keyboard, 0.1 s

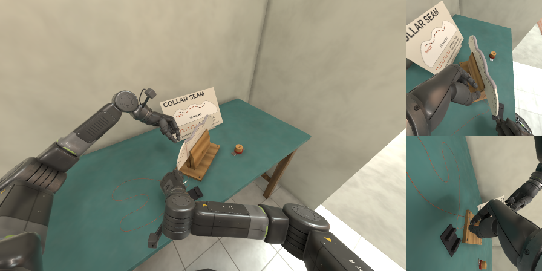R -98 500 295, 27 81 53, -75 -17 64, 0, tips 15 40 124, 16 54 126, 6 43 71, -10 40 63, -21 40 57. L -117 387 437, 47 76 -45, -42 -26 -87, 0, tips 15 -36 124, 16 -58 125, 6 -44 74, -10 -40 66, -22 -39 60. Base. Head 14 35. Camera 578, -1 65 76, 100 2 0

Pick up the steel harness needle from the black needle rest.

R> a6 r5 s1 q4 j2
